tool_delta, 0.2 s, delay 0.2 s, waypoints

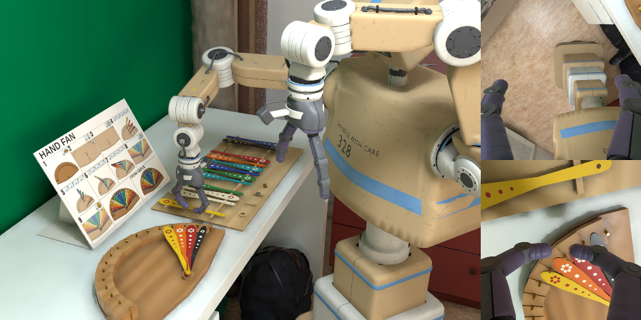R -141 895 1423, -1 100 -1, 78 0 -62, 19, tips 0 -18 130, 0 18 131. L 108 510 939, 0 100 0, -44 0 90, 126, tips 0 75 146, 0 -74 147. Base. Camera 1678, 0 46 89, 100 0 0

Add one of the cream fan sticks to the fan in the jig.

R591454499500500586500t500500500i500500500 L500499500500500500500 B500500500
